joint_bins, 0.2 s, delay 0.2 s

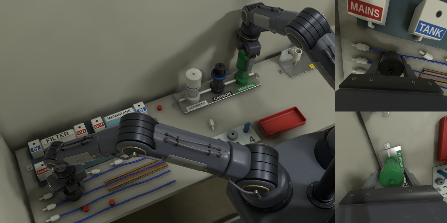R joints -43 65 -52 78 30 59 94, 552 -81 123, 0 0 -100, -99 16 0, 72. L joints 56 50 -4 61 -10 52 -43, 356 675 18, 0 0 -100, 18 -98 0, 57. Torso joints 569. Base. Camera -338 638 1281, 55 -24 -80, -41 -91 0

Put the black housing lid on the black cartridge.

122 120 121 125 125 141 128 168 126 115 128 131 128 138 128 110 128 128 128 128
